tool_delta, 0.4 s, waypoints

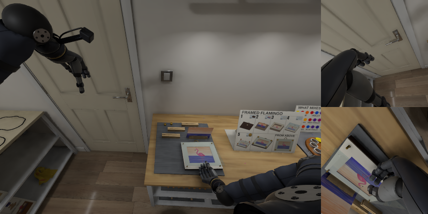R 278 743 314, -11 12 99, 9 99 -11, 8, tips 16 40 124, 22 63 124, 5 61 125, -12 59 121, -28 61 109. L -295 236 412, 0 100 0, 28 0 -96, 96, tips 15 12 123, 21 -106 124, 4 -106 125, -13 -107 122, -28 -104 102. Base. Camera 816, 0 66 75, 100 0 0

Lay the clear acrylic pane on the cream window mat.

R497502498482506507499t500500500i499499501m500499500r500500500l500499500 L500500500 B500500500
